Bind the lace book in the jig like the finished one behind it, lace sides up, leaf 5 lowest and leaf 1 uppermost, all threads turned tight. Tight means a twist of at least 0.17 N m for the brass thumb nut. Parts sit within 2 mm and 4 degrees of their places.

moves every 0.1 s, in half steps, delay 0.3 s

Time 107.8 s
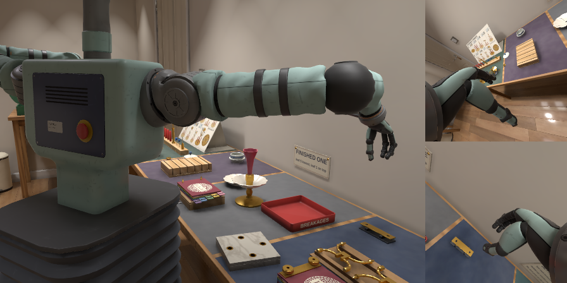C513 R612563477500600500591500542038t512514604i518565605m503565605e557511401 L388545585500600500450500413081t513510603i518411604m503410605e317495520

R514604496
R514598496
R510576498500500500500
R505550497
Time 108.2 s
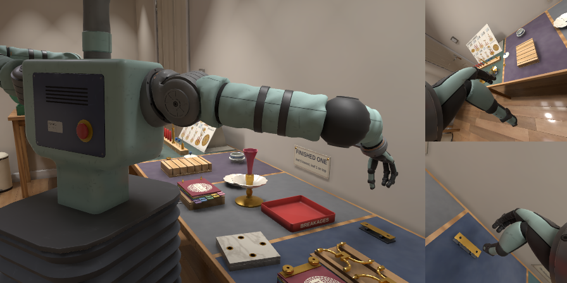C513 R615585477500600500591500542038t512514604i518565605m503565605e558528404 L388545585500600500450500413081t513510603i518411604m503410605e317495520

R501524498
hold
hold
hold
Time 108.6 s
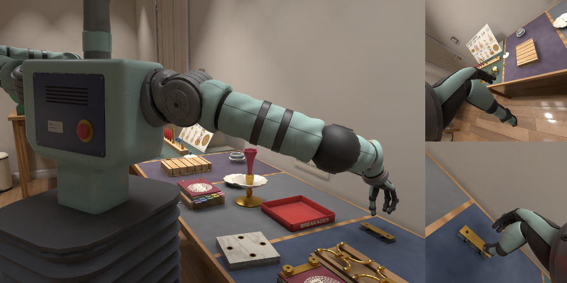C513 R618603476499600500591501542038t512514604i518565605m503565605e556540408 L388545585500600500450500413081t513510603i518411604m503410605e317495520

R498506499
R497518500
R497530500
R496538502
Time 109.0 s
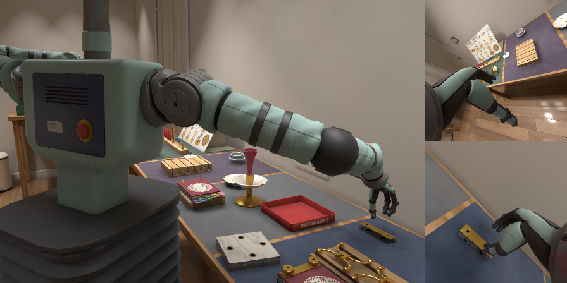C513 R618604477500600500591500542038t512514604i518565605m503565605e556540408 L388545585500600500450500413081t513510603i518411604m503410605e317495520

R496536502
R497530500
R498518499
R498508499
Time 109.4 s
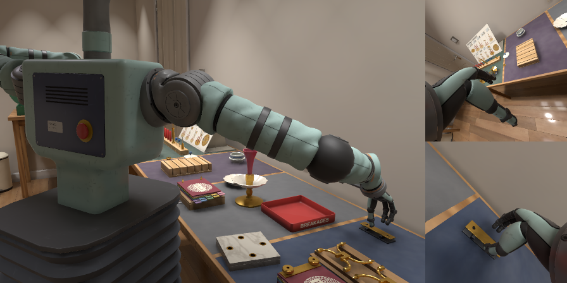C513 R617612477499600500591500542038t512514604i518565605m503565605e555545410 L388545585500600500450500413081t513510603i518411604m503410605e317495520

R498502499
hold
hold
Rt501502500i500498500m500498500
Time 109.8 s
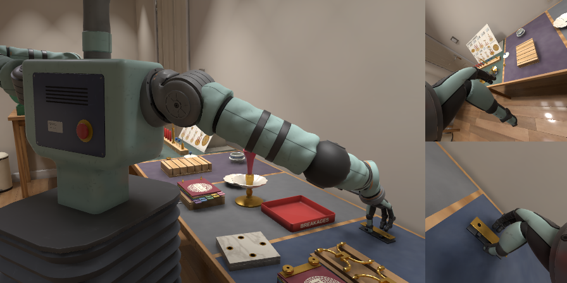C513 R617616477500600500591500542038t512514604i518565605m503565605e554548411 L388545585500600500450500413081t513510603i518411604m503410605e317495520

Rt501505500i500496500m500496500
Ri500496500
Ri500496500m500496500
Rt500503500i500496500m500496500
Rt500503500i500496500m500496500
Ri500496500m500496500
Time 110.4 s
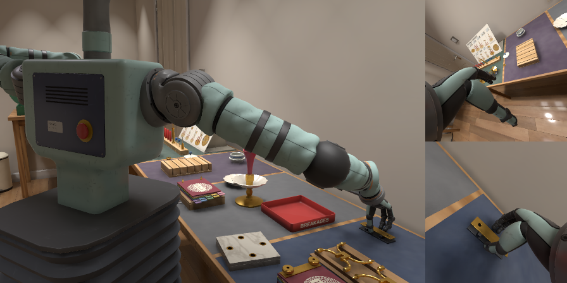C513 R617616477500600500591500542030t513518604i518561605m503562605e554548411 L388545585500600500450500413081t513510603i518411604m503410605e317495520

Rt500503500i500496500m500496500
Rt500503500i500496500m500496500
Ri500496500m500496500
Rt500499500i500495500m500496500
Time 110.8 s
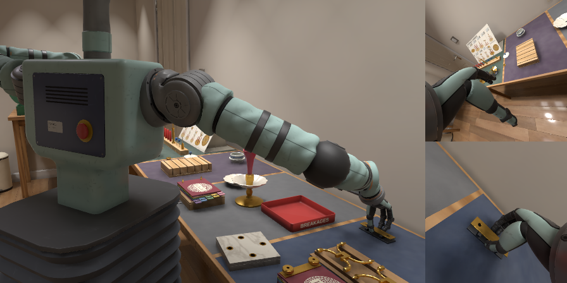C513 R617616477500600500591500542023t513521604i518557605m503557605e554548411 L388545585500600500450500413081t513510603i518411604m503410605e317495520

Rt500504499i500498499m500500499
Rt501512497i500494498m501498499
Rt502521494i499491496m501497498
Ri499489496m500495498
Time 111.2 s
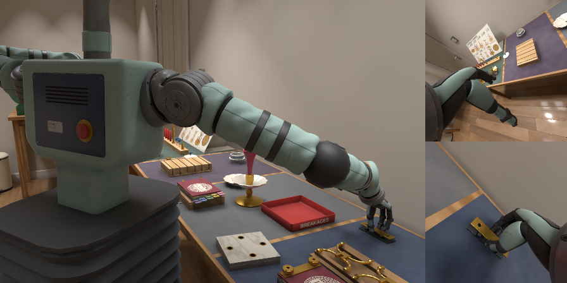C513 R617616477500600500591500542020t513521604i518553606m503553605e554548411 L388545585500600500450500413081t513510603i518411604m503410605e317495520

R498492499t501519494i499488496m500493498
R498486499i500487496
R498474499
R500458497
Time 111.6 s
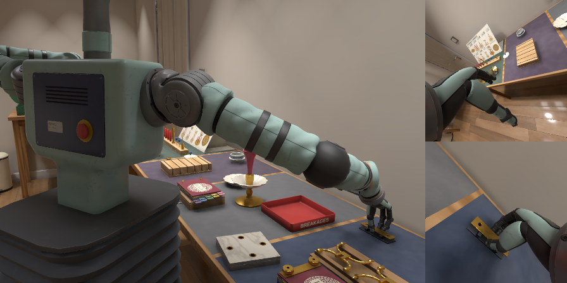C513 R617616477500600500591500542017t513524604i517554605m503554605e554548411 L388545585500600500450500413081t513510603i518411604m503410605e317495520

R498438499
R497418500
R494400498
R488390495
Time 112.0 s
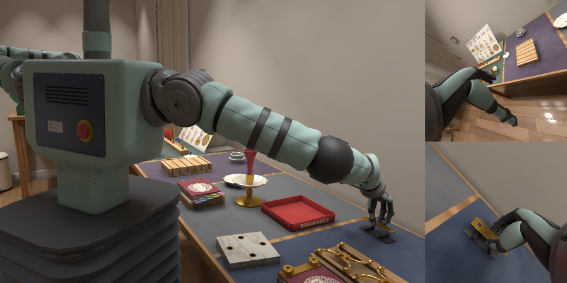C513 R617610477500600500591500541017t513524604i518553605m503554605e555545410 L388545585500600500450500413081t513510603i518411604m503410605e317495520

R484384494500500500500
R481382494
R481384494
R481388494
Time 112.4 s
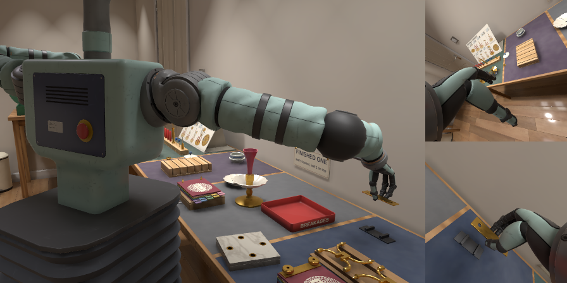C513 R616588477500600500591500541017t513524604i518553605m503554605e557532404 L388545585500600500450500413081t513510603i518411604m503410605e317495520

R486410495
R490440496
R494468498t503519494i499488496
hold
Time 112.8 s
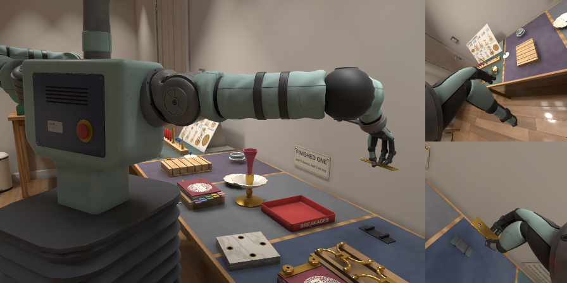C513 R612564476501600500591499541017t513524604i518553605m503554605e557513400 L388545585500600500450500413081t513510603i518411604m503410605e317495520

R500496497
hold
hold
hold
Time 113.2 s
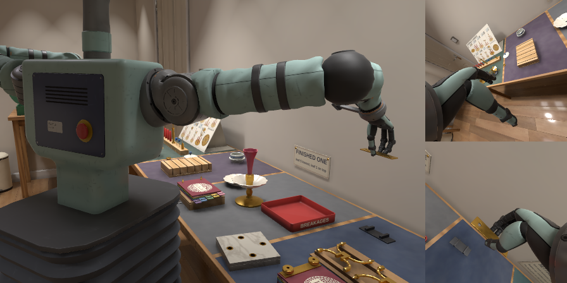C513 R611559476500600500591500541017t514524604i518553605m503554605e556506400 L388545585500600500450500413081t513510603i518411604m503410605e317495520

R497496497
hold
hold
hold
R500498497 L498498499
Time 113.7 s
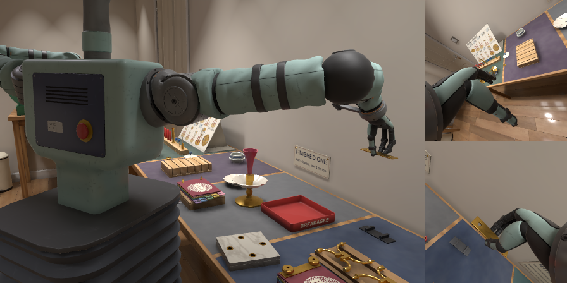C513 R611559475500600500591500541017t514524604i518553605m503554605e556506400 L388545585500600500450500413081t513510603i518411604m503410605e317495520

Re501504498 L498500499e502488501
Re503504497 Le502474504
R497496497e503504497 Le502466504
Re503504500 Le505462504
Re502502501 Le506462505
Re502500501 L498498499e506460508
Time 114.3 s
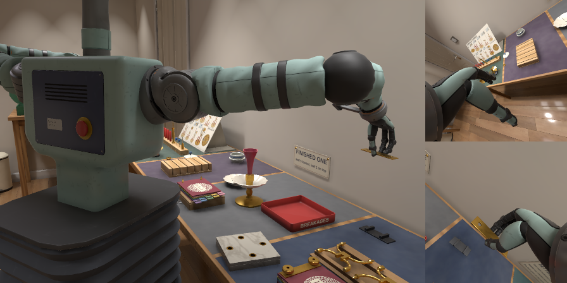C513 R612559475500600500591500541017t514524604i518553605m503554605e556506399 L388545585500600500450500414081t513510603i518411604m503410605e318493520

Re500498500 Le505460507
Re499496502 Le508466507
R497496500e499496502 L497498497e505476504
R498494499 L497496497e503486503
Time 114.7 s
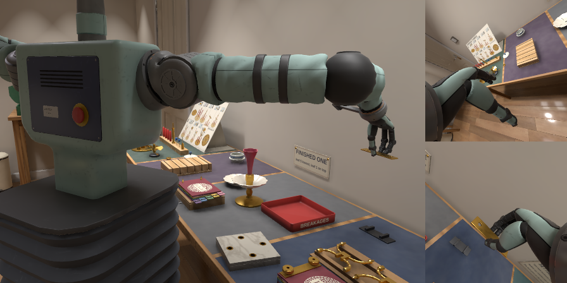C513 R611559475500600500591500541017t514524604i518553605m503554605e556506399 L388545585500600500450500414081t513510603i518411604m503410605e319484522

hold
hold
hold
hold
